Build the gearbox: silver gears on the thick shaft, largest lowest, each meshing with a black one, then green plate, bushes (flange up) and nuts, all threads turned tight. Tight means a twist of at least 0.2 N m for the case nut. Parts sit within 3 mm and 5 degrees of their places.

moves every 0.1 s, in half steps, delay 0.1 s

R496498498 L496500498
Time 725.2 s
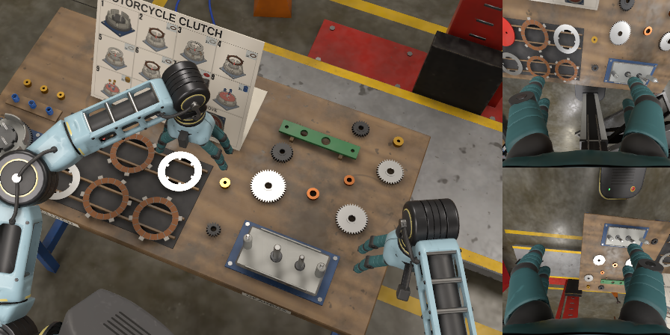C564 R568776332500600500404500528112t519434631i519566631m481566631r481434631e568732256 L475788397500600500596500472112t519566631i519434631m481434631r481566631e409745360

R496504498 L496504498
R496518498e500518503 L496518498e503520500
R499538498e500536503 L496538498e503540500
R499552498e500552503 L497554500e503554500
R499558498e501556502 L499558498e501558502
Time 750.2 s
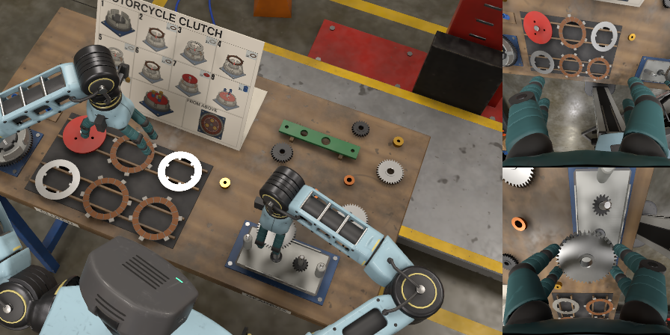C564 R518837372500600501462501408073t519456631i519545631m481544631r481456631e576786321 L437788405500600500596500472112t519566631i519434631m481434631r481566631e371757374

R500502473
hold
hold
hold
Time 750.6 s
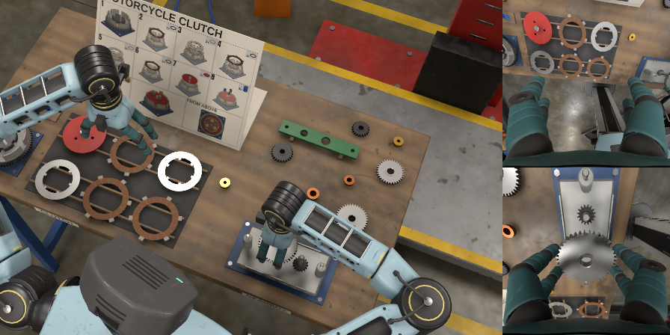C564 R519838366500600501462500408073t519456631i519545631m481544631r481456631e578787317 L437788406500600500596500472112t519566631i519434631m481434631r481566631e371757374

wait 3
R497506500500504500500
R494516499500508500500
R494528499500508500500e499502506
R497534500e496504505
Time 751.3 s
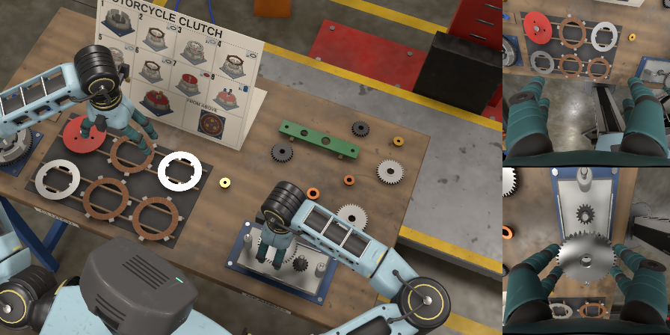C564 R519839366499600500460500408073t519456631i519545631m481544631r481456631e578787317 L437788406500600500596500472112t519566631i519434631m481434631r481566631e371757374

R499546498e500514500
R498558497e498522501
R496556498
R496546498i501462493m501465494r501536494
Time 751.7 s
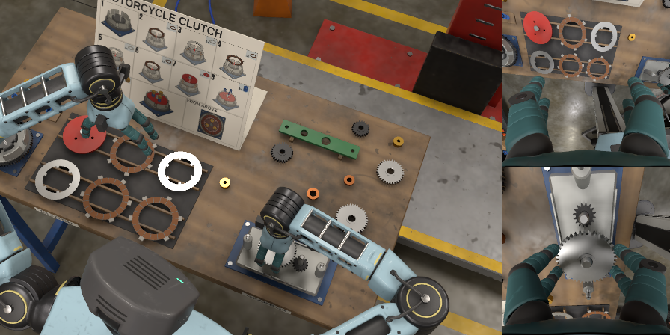C564 R519847366500600500458500409073t520456631i519545631m481544631r481456631e578789317 L438788406500600500596500472112t519566631i519434631m481434631r481566631e371757374

R496536498
R498530497i501462493m501465494r501536494
R496518498i501462493m501465494r501536494
R496510498t499517499i501471497m501473497r501527497
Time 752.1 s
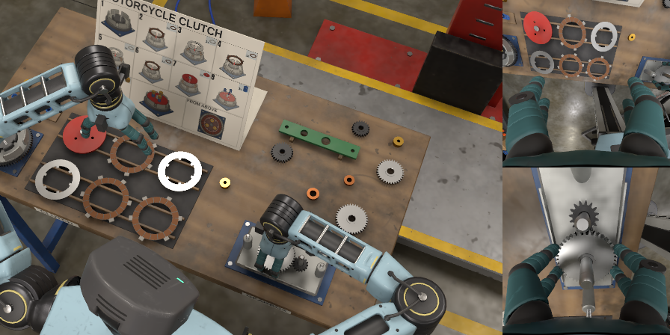C564 R519855366500600500458500409073t520456631i519545631m481544631r481456631e578792318 L437788406500600500596500472112t519566631i519434631m481434631r481566631e371757374

Rt500506500i500490500m500491500r500509500
Rt500499500i500501500m500501500r500499500
R497504500t500497500i500503500m500503500r500497500
Rt500495500i500505500m500505500r500495500
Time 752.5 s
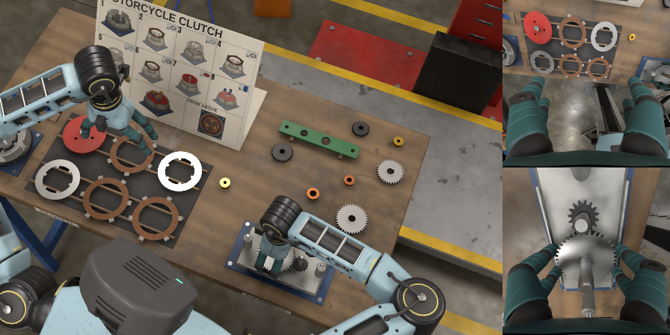C564 R519855366499600500458500409076t520454631i519547631m481546631r481454631e578792318 L437788405500600500596500472112t519566631i519434631m481434631r481566631e371757375

Rt499492500i500508500m500508500r500493500
Rt499492500i500508500m500509500
Rt498494500i500507500
Rm500505500r500497500
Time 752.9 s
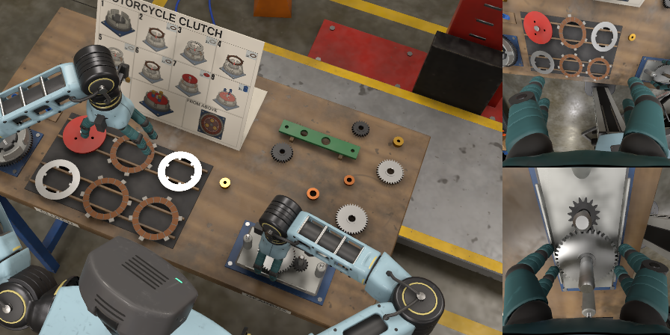C564 R518856366499600500458500409092t519446631i519554631m481553631r481448631e577793318 L437788406500600500596500472112t519566631i519434631m481434631r481566631e371757374

Rt499500500i500501500m500503500
Rt500504501i500495501m500496501r500504501
R500488497t500508501i500489501m500488501r500511501
R500466497
R504440502500506500500t500506501i500491501m500490501r500510501
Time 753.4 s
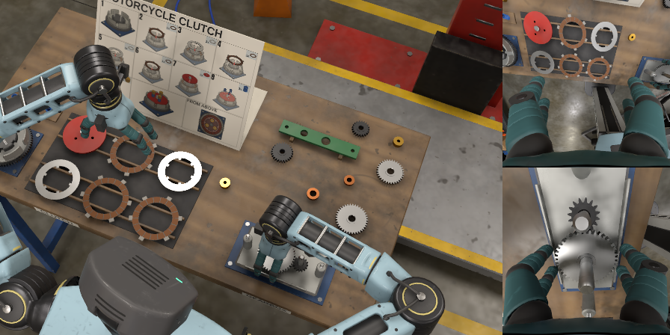C564 R518856366500600500458500409090t518447631i519553631m481554631r481449631e577792318 L437788406500600500596500472112t519566631i519434631m481434631r481566631e371757375

R511416512499514498500t500507500i500491500m500490500r500510500
R530416528499532498500t500508500i500490500m500490500r500511500
R551436552499556498500t500509499i500489499m500489499r500511499
R572462571500576500500i500495499m500495499r500506499
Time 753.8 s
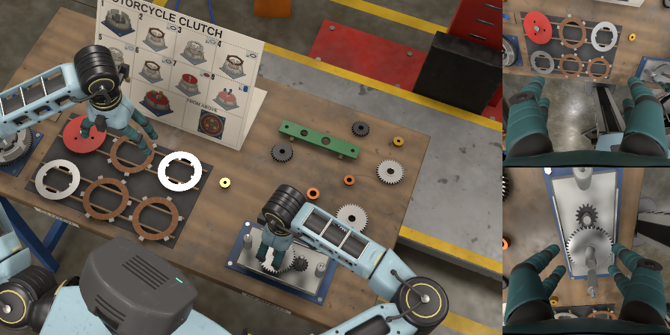C564 R520844368500600500451500413069t518457632i519542632m481541632r481461632e578788317 L437788406500600500596500472112t519566631i519434631m481434631r481566631e371757374

R581482580500586500500t500511499i500491499m500496499r500505499
R584494585502590499500t500505500i500495500m500495500r500504500
R583504583502590499500t500505500i500495500m500495500r500503500
R583512583502590499500t500503500i500495499m500494499r500506499e486500529
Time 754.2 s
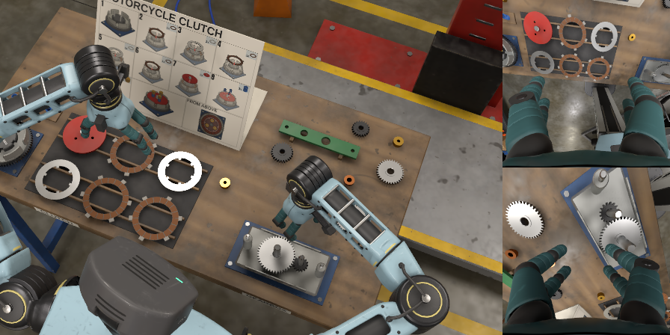C564 R533839381499600499417499444050t518467631i519533631m481534631r481468631e577787318 L437788406500600500596500472112t519566631i519434631m481434631r481566631e371757374

R583522583503590498500t500513498i500482496m500482496r500518496e481500533
R586528584502590496500t500504500i500493499m500493499r500507499
R586530584502590496500t500500501i500502501m500502501r500496501
R585532582503588498500t500495501
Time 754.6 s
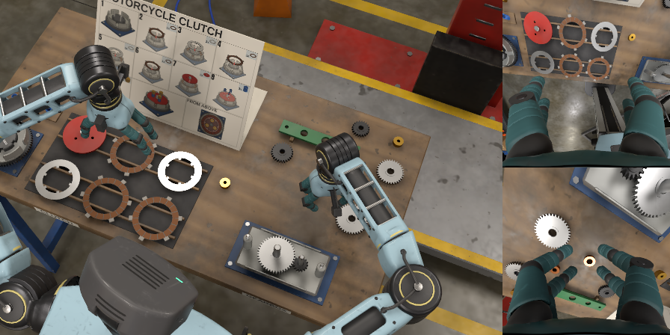C564 R548842395499600499400499495030t518475630i519522629m481522629r481480629e574787324 L437788406500600500596500472112t519566631i519434631m481434631r481566631e371757374

R581530580503586498500
R572528571503578498500
R559522559502564496500i500501500
R541516540502544496500
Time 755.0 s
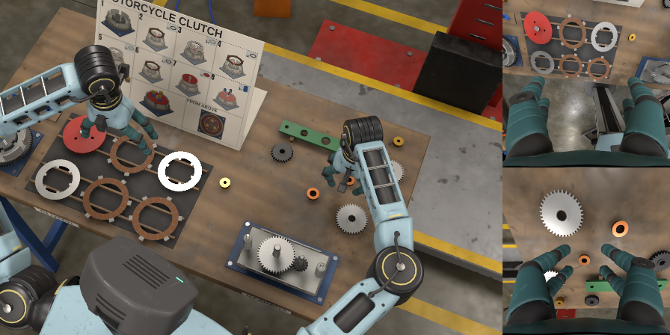C564 R562847409499600499410500544042t518470631i519529631m481529631r481471631e567789333 L437788406500600500596500472112t519566631i519434631m481434631r481566631e371757374

R521508519502524496500
hold
R502500499
hold
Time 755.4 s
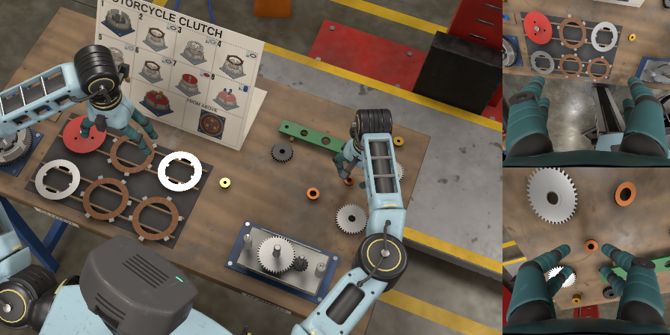C564 R567849414500600499421500561043t518470631i519529631m481529631r481471631e563790338 L437788406500600500596500472112t519566631i519434631m481434631r481566631e371757374

hold
hold
B506500500
B516501500
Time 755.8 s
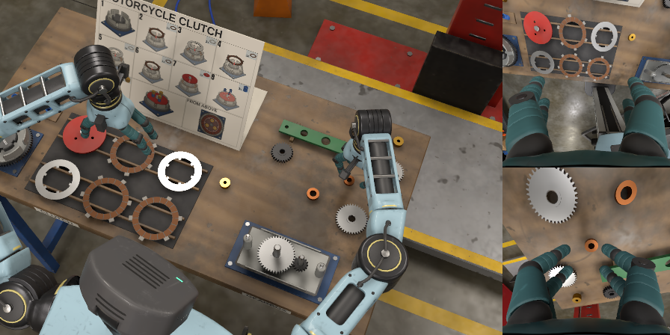C564 R567849415500600500421501561043t518470631i519529631m481529631r481471631e563790338 L437788406500600500596500472112t519566631i519434631m481434631r481566631e371757374

B528502500
B537503500
B544504500
B547504501
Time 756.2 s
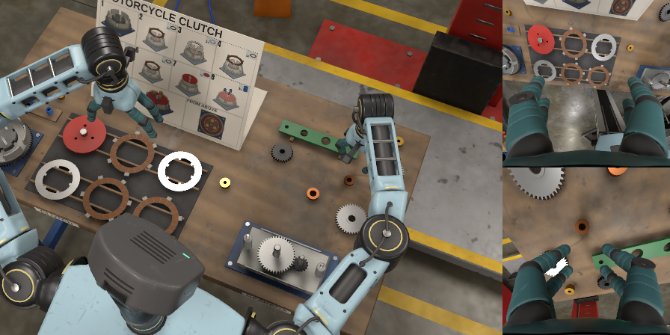C564 R570849427500600500421501561043t518470631i519529631m481529631r481471631e564790348 L440788418500600500596500472112t519566631i519434631m481434631r481566631e374757385

B548504501
B544503500
B538503500
B529502500
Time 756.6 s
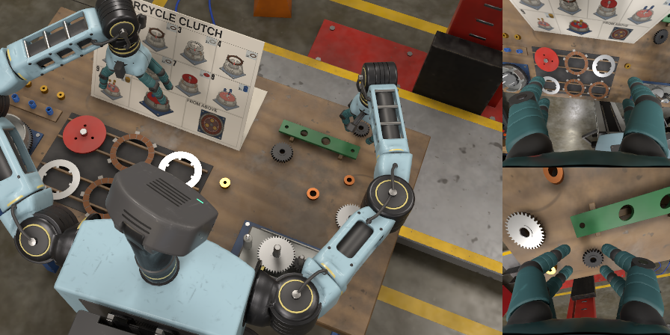C564 R574850446501600499421501561043t518470631i519529631m481529631r481471631e569790367 L444788437500600500596500472112t519566631i519434631m481434631r481566631e377757404

B518502500
hold
hold
hold
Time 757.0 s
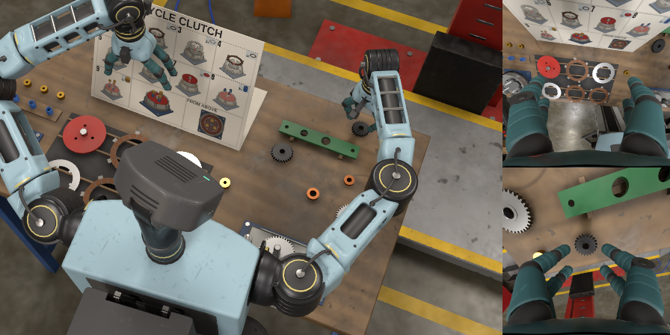C564 R575850453500600499420501561043t518470631i519529631m481529631r481471631e571790375 L445788444500600500596500472112t519566631i519434631m481434631r481566631e378757412

hold
hold
hold
hold
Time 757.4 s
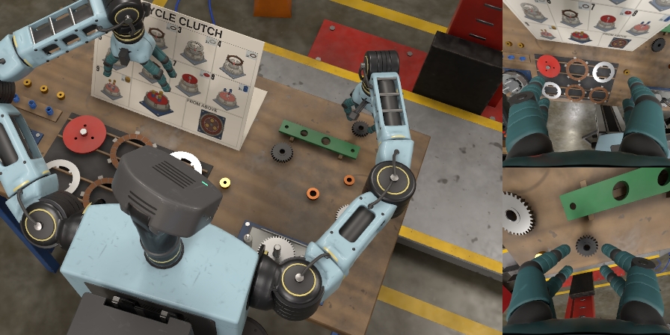C564 R575849452500600500421501561043t518470631i519529631m481529631r481471631e570790375 L445788443500600500596500472112t519566631i519434631m481434631r481566631e379757412

hold
hold
hold
hold
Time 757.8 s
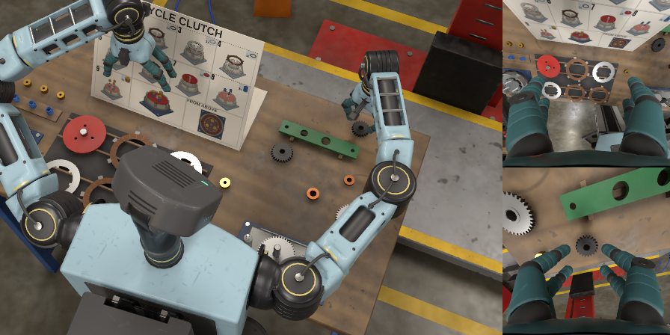C564 R575849452501600500420501561043t518470631i519529631m481529631r481471631e571790375 L445788443500600500596500472112t519566631i519434631m481434631r481566631e379757412

hold
R498510497
R498518497501500502500
R499518496
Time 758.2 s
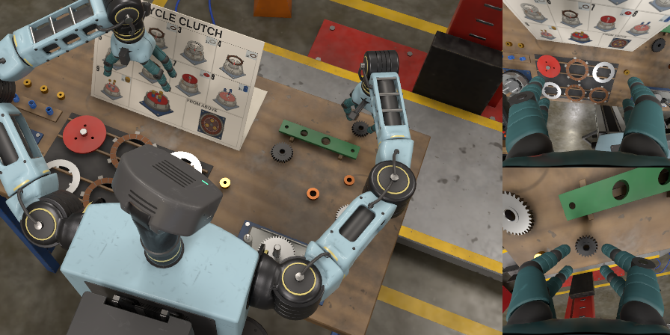C564 R575850452500600500420501561043t518470631i519529631m481529631r481471631e570790375 L445788443500600500596500472112t519566631i519434631m481434631r481566631e379757412

hold
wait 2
R498498497
hold
hold
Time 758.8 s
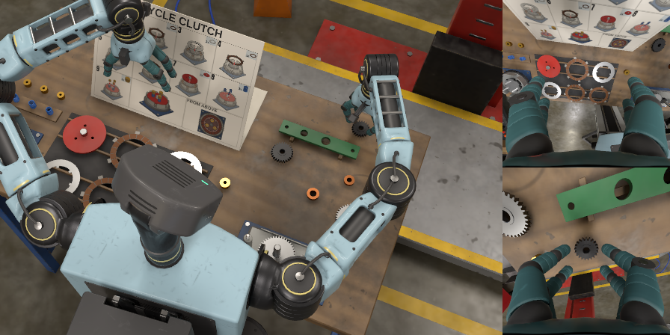C564 R575852452500600500420500561043t518470631i519529631m481529631r481471631e571791375 L445788443500600500596500472112t519566631i519434631m481434631r481566631e379757412

hold
R499512498
R498526497
R498536497
R498538497
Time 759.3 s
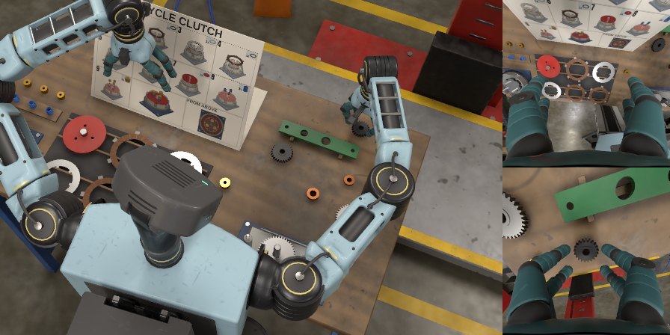C564 R575855452500600500421500561043t518470631i519529631m481529631r481471631e570792375 L445788443500600500596500472112t519566631i519434631m481434631r481566631e379757412

R499536498
R500532497t500505500i500495500m500494500r500505500
R499522496
Rt500505500i500495500r500505500
